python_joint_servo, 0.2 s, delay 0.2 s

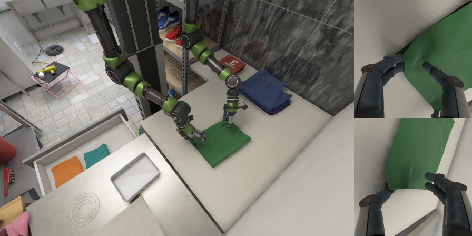R joints -20 -4 85 0 -77 -10, 493 -51 902, 61 34 -72, 62 36 70, 51, tips 0 -36 146, 12 32 147, -12 32 146. L joints 3 -5 84 45 -48 115, 501 168 892, 14 -11 -98, 75 -64 17, 40, tips 0 29 145, 12 -28 147, -12 -28 146. Torso joints 838. Base. Camera 757 -376 1710, -46 33 -82, 61 80 -2
right.servo_j([-0.355, -0.076, 1.490, 0.005, -1.340, -0.167])
right.gripper.move(0.051)
right.move_thumb(0.000, -0.036, 0.146)
right.move_index(0.012, 0.032, 0.147)
right.move_middle(-0.012, 0.032, 0.146)
left.servo_j([0.047, -0.080, 1.459, 0.781, -0.829, 2.006])
left.gripper.move(0.040)
left.move_thumb(0.000, 0.029, 0.145)
left.move_index(0.012, -0.028, 0.147)
left.move_middle(-0.012, -0.028, 0.146)
torso.move(0.838)
base.move(0.000, 0.000, 0.000)

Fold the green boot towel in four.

right.servo_j([-0.347, -0.121, 1.540, 0.008, -1.355, -0.166])
right.gripper.move(0.053)
right.move_thumb(0.000, -0.037, 0.146)
right.move_index(0.012, 0.033, 0.147)
right.move_middle(-0.012, 0.032, 0.147)
left.servo_j([0.051, -0.090, 1.492, 0.769, -0.849, 2.024])
left.move_index(0.012, -0.029, 0.146)
